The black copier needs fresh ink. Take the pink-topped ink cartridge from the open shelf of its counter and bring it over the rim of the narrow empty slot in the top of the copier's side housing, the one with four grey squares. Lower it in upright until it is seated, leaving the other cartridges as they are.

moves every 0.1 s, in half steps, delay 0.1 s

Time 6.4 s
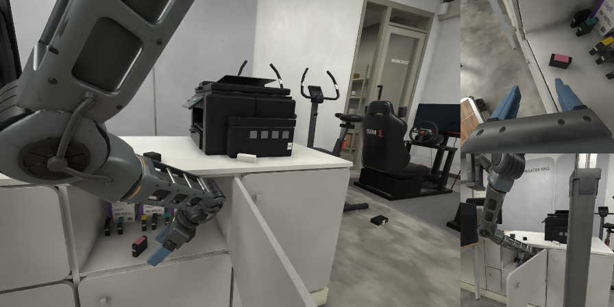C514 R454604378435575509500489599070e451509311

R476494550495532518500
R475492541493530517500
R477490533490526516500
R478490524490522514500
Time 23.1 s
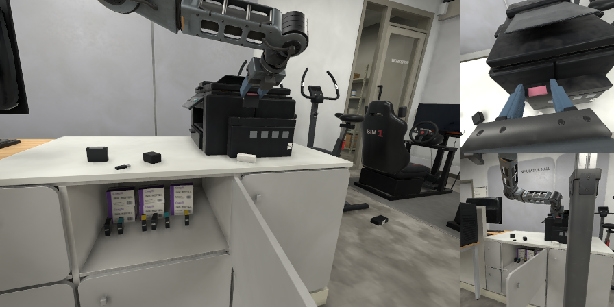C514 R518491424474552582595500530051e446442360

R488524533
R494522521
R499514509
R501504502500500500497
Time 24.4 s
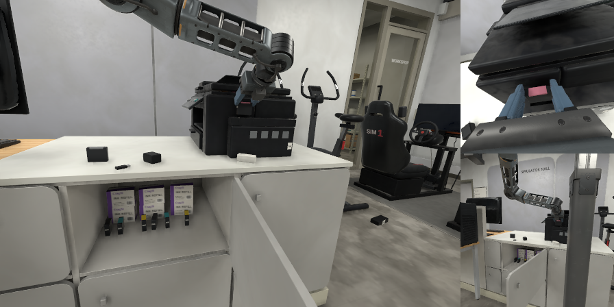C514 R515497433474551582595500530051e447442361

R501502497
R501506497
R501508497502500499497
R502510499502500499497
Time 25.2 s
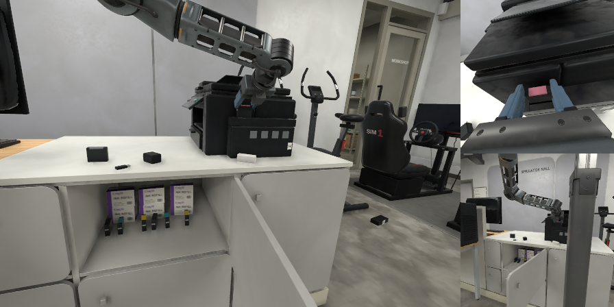C514 R515499432474549583595500530051e447443360

R500536500496500499497
R500546500
R498554501
R497548505
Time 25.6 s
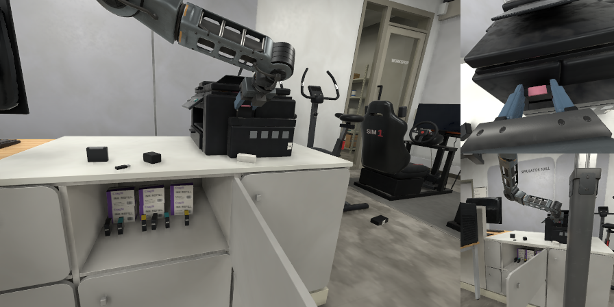C514 R516502431474547584595499530052e448445359

R494544508
R495544510
hold
hold
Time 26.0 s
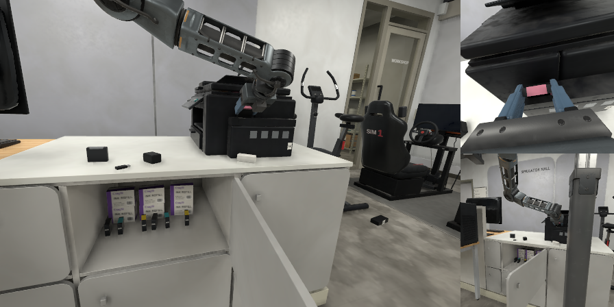C514 R516505430475547585596499529052e449446359

hold
hold
R495520510
R497512505
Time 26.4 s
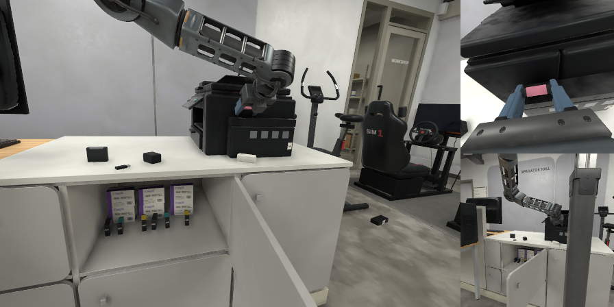C514 R516505430474548584595499530051e449447359

R498504501
R499496498494500500500
R499488498491500499500
R500482500489500497500
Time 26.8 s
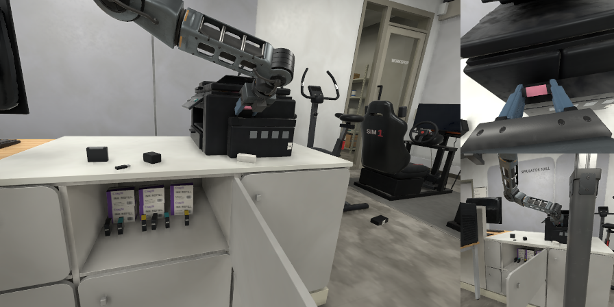C514 R516505430475550583596500530051e448446359

R501484502479500494500
R500488506472498492500
R498494507470498491500
R497498505469500489500
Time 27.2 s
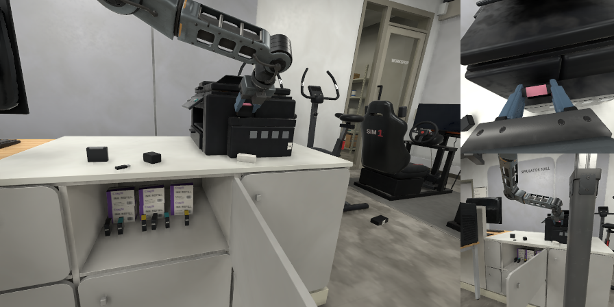C514 R516503431476562574595501530051e447442361

R499500503476500491500
R501500502483500493500
R501498502491500497500
hold
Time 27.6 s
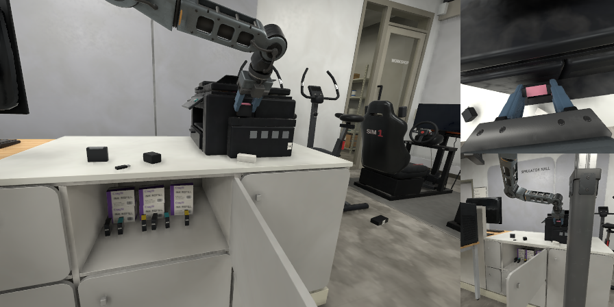C514 R515503432480576562595500530051e445438362

hold
R501498497
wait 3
R501498497
hold
hold
R501496497
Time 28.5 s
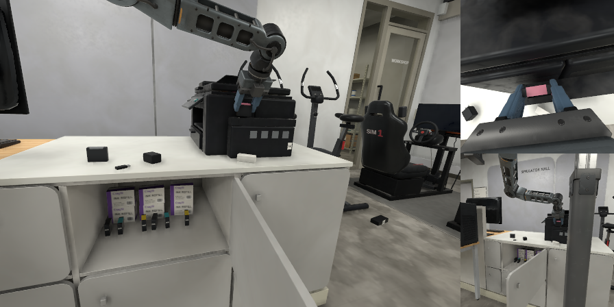C514 R515503432481577560595500530051e445438362

hold
R509496501
R523498505497500499500
R536498507493500498500
R543496509493500498500
R543496509493502498500
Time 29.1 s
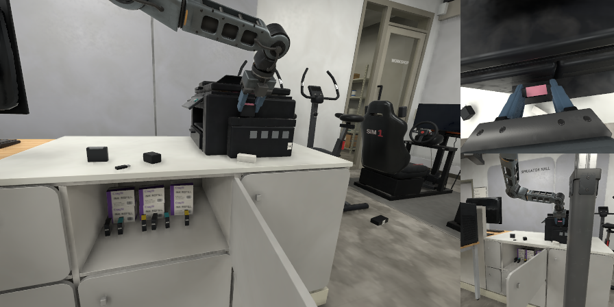C514 R520503434481579558595501530051e450439367

R537498509495502497500
R527500506495500497500
R522502503
R515504501
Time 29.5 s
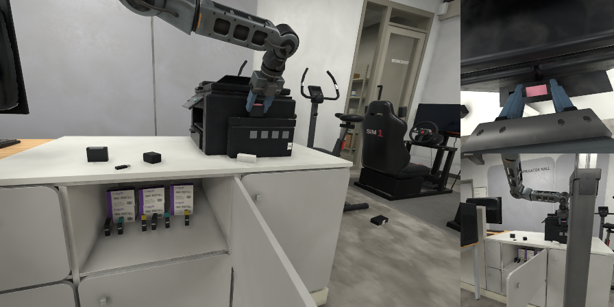C514 R527503435483582555596500530051e454440370

R507504502
R502504499
R501506497
R501506497498500501519
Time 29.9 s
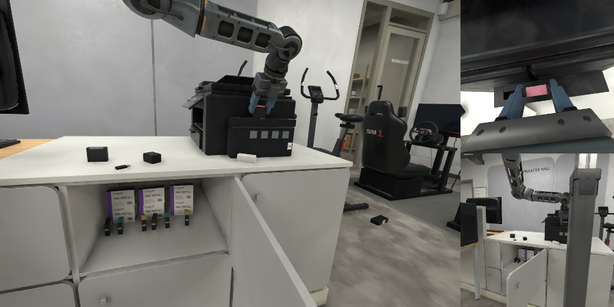C514 R529505436483582555596500530051e456440371

hold
hold
hold
hold
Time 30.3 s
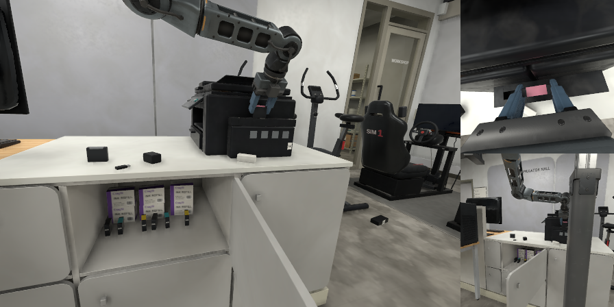C514 R529505436483582554596500530054e456441371

hold
hold
hold
R500496500503500501500
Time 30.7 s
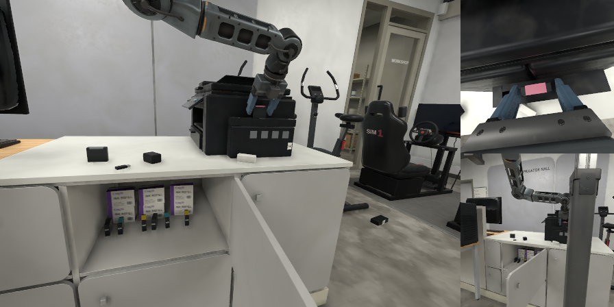C514 R529506436483582554596500530070e456441371

R500494500507500502500
R502490499514500504500
R500484500519500507500
R500482500523502507500
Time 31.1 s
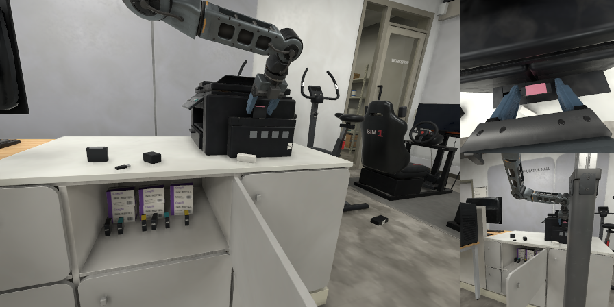C514 R529505436481578560596500530070e456441370

R500482500523502507500
R502484499521500508500
R502488499516500505500
R502490499511500503500
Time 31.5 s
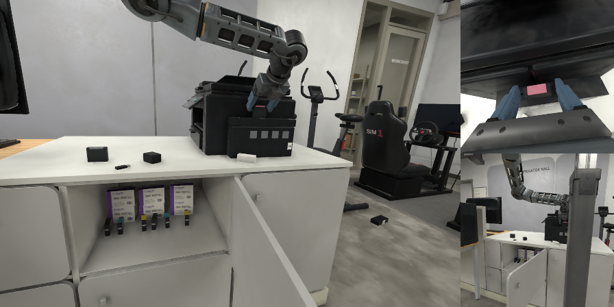C514 R529502436478567571596500529070e457442370

R499494498
hold
hold
R500496500500500500495
R499496503
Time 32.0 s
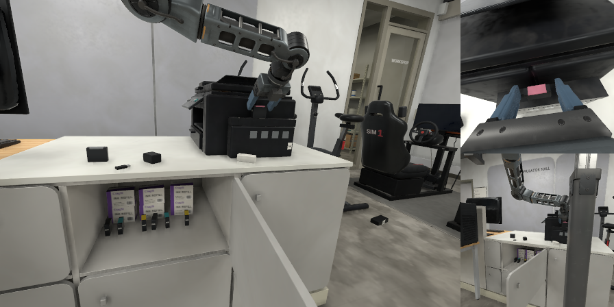C514 R529501436478564574596500529070e457442370

hold
R497494499
R490488495
R476482491499500503495
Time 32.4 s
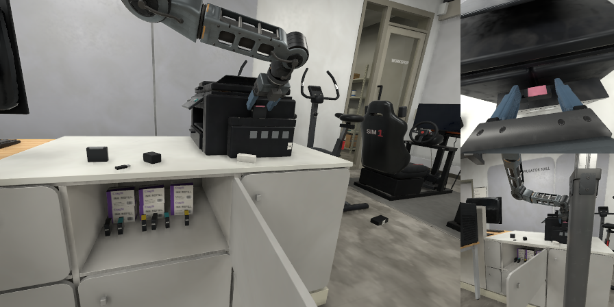C514 R528501437478564574596500529065e456442370

R462484485
R453490484500500500495
R458494486
R467498489500500500495
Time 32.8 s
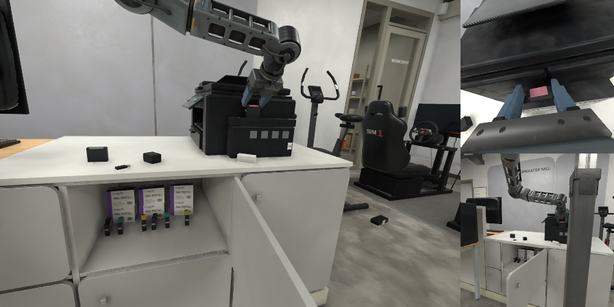C514 R520498434478564573596500529055e448438365

R476502491
R483504493500500500495
R490506495
R495506497501500502495
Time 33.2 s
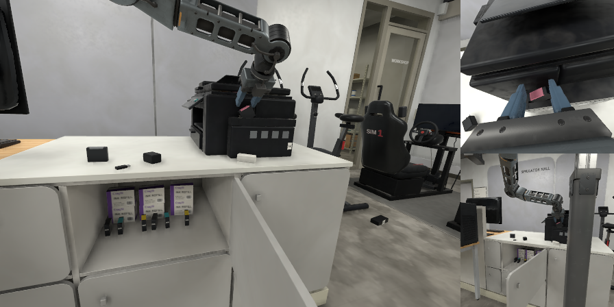C514 R516499433478564574596500529045e445437363

hold
R501500497498500501495
hold
R500498500500500500495
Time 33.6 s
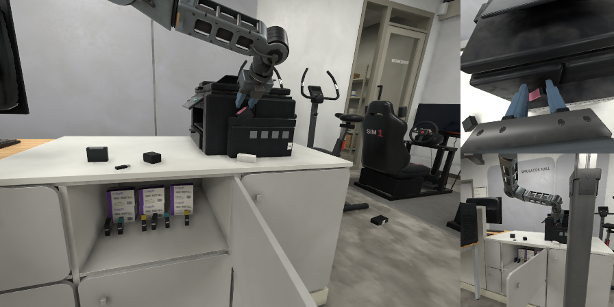C514 R515500432478564573596500528035e445438362

hold
R498498501501498502495
hold
R497500499499500503495
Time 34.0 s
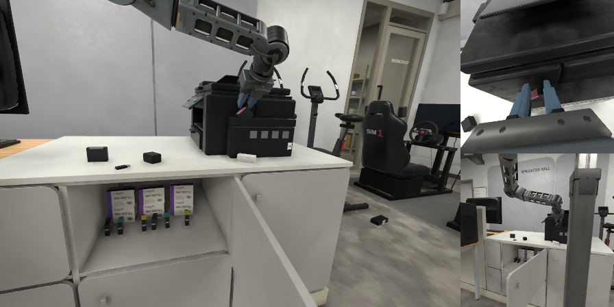C514 R515500433478564574596500529026e445438362

hold
R493500498499498503495
hold
R491502499499498503540
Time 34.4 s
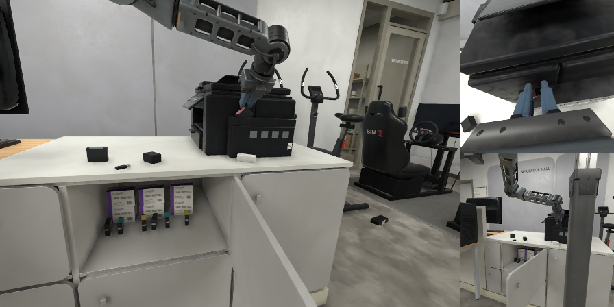C514 R516499432479564574596500528018e445438362

R492504501499498503540
R491504499499498503540
R493504498499498503540
R493502498499498503540
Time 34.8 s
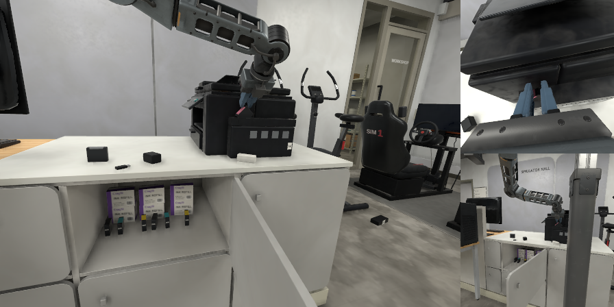C514 R515499432479564574596500528024e445438362

R498500501501500502540
R500498500501500502540
R501496497500500500540
R501496497500500500538
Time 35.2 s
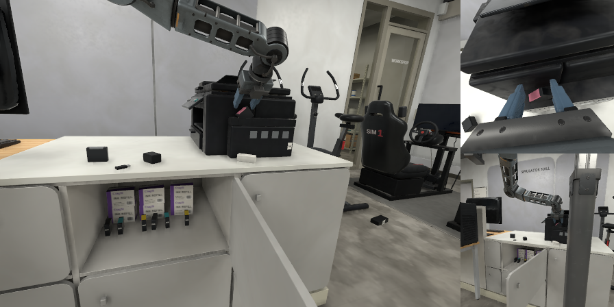C514 R515500433478564574596500528060e445438362

hold
hold
hold
hold
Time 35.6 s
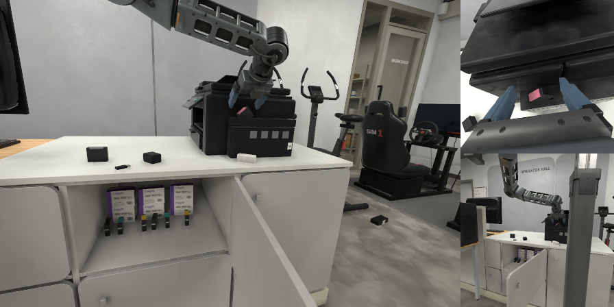C514 R515500433478564574596500528091e445438362

R502496499
hold
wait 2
R504508499
R506518500
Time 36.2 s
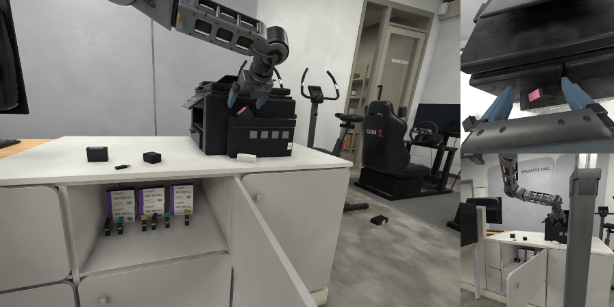C514 R515500433478564574596500528094e445438362

R506522500
R504518499
R502514499
R502510499
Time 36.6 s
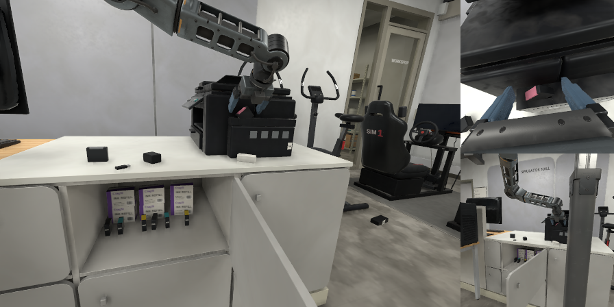C514 R516504433478564574596500529094e447440362

R502506499
R501504497
hold
hold
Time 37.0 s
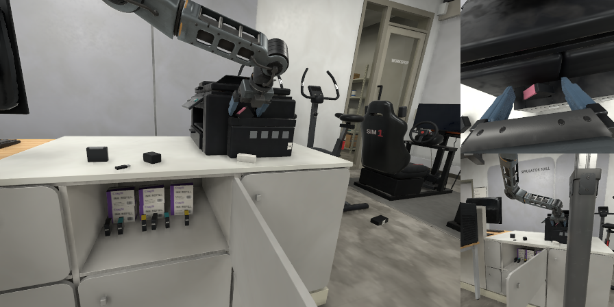C514 R516507433478564574596500528094e447441362

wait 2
R500500500
R502502499
R502504499
R502502499
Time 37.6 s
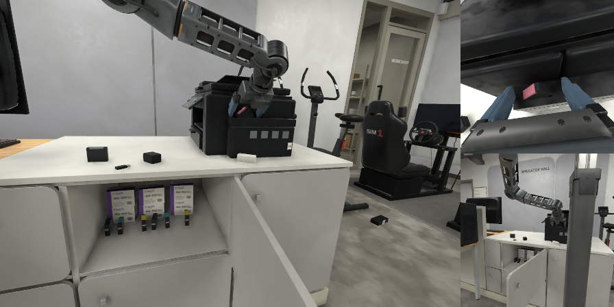C514 R516507433478564574596500529094e447441362

hold
hold
R502500499
R502496499498500501496
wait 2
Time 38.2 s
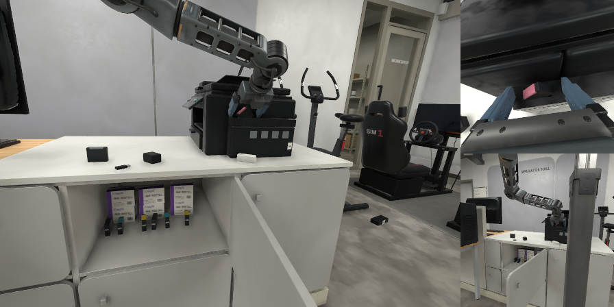C514 R516507433478564574596500529094e447441362

hold
R502496499500500500496
hold
R500498500500500500496
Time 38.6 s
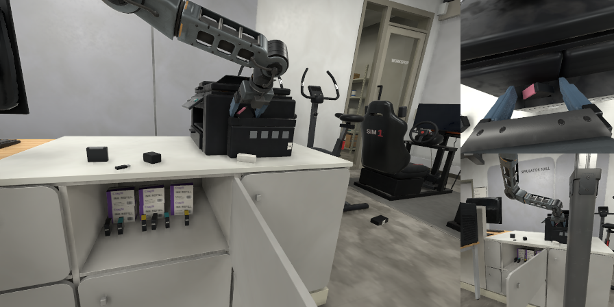C514 R516507433478564573596500528086e447441362

hold
R501496497500500500496
R501496497
R502496499501500502496
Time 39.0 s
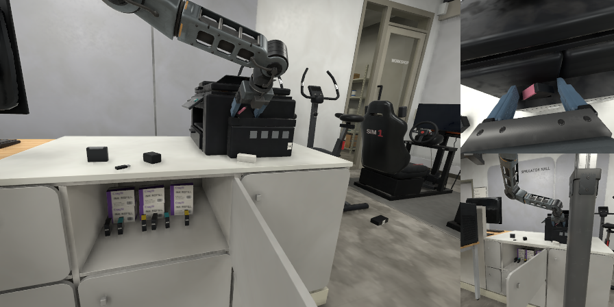C514 R516507433478564573596500528078e447441362

hold
R499498498500500500496
R499498498
R501498497500500500496
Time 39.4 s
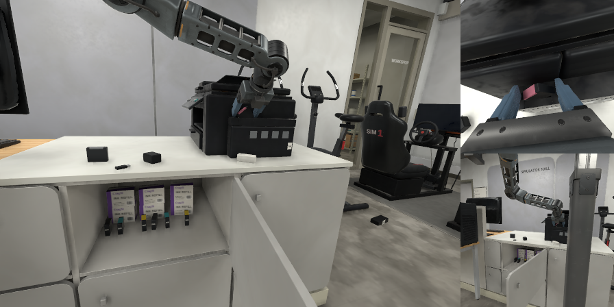C514 R516507433478564573596500528070e447441362

R502496499
R502496499500500500496
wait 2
R501490497
R501482497
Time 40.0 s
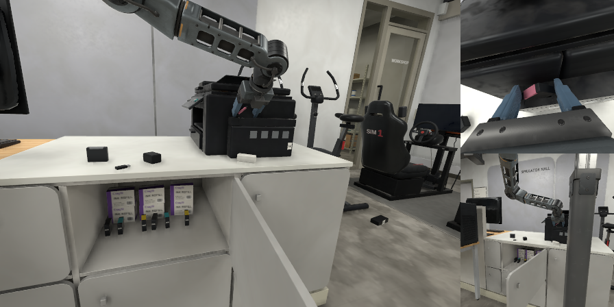C514 R516507433478564573596501529067e447441362

R502476499
R502472499
R501468497
R501468497
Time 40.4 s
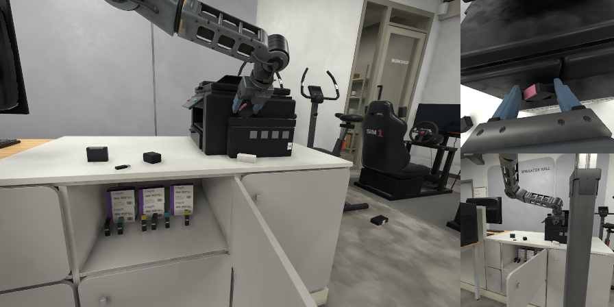C514 R516503433478564573596500529067e447439363

R501478497
hold
hold
hold
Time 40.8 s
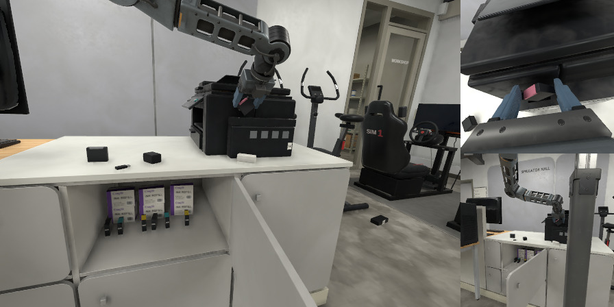C514 R516499433478564573596501529067e446438363

R509496501500500506500
R516494505498500513500
R528494508495502525500
R537496509491502532500
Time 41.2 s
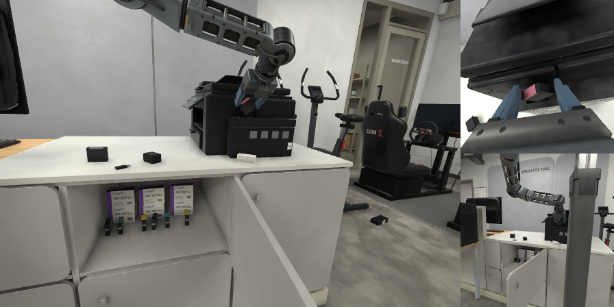C514 R519499434472563573596510528067e451437369

R542498512490502535500
R539498511490502535500
R532500509492500528500
R525502507494500521500
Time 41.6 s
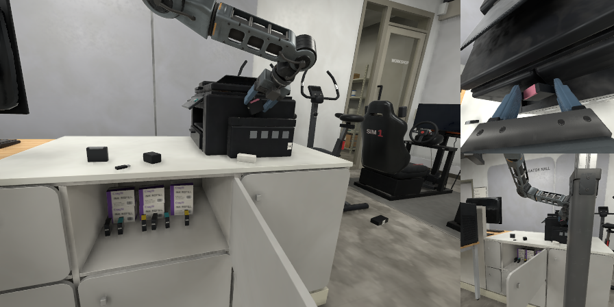C514 R526500436459560569591533525067e463437378

R516506503496500514500
R509506501499500509500
R504506499
R501504497
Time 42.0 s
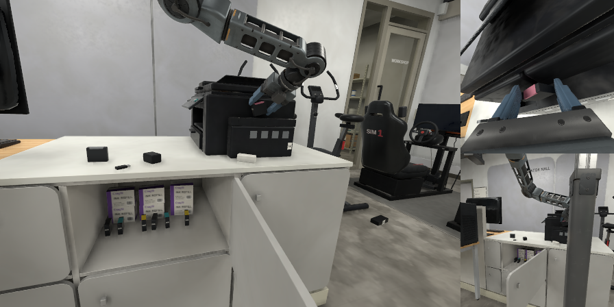C514 R529502437454557568587542525067e472438383

R499502498
hold
hold
hold
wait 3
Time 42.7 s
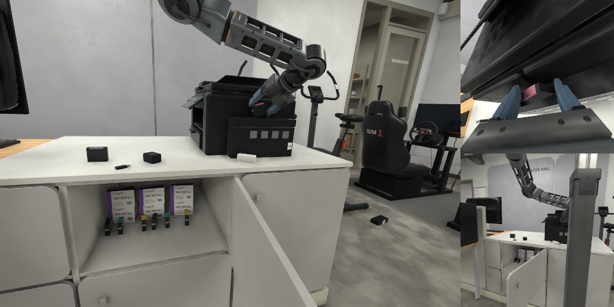C514 R529502437454557568588542525067e472438383

R499496498
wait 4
R499498498500500500511
hold
hold
R502496499
hold
hold
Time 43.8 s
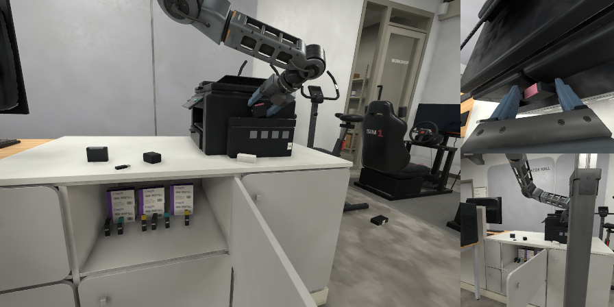C514 R529502437454557568588542525078e472438383

R501496497
R506492498501502496500
R510490499501502489500
R510488499505500482500
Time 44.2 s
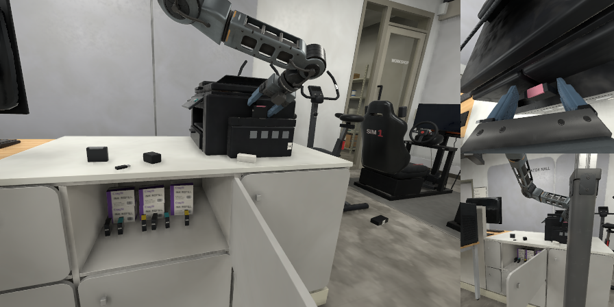C514 R529502437456558568589540524078e471438382

R508490498507498475500
R503490497507498470500
R501492497509498470500
R501494496509498470500
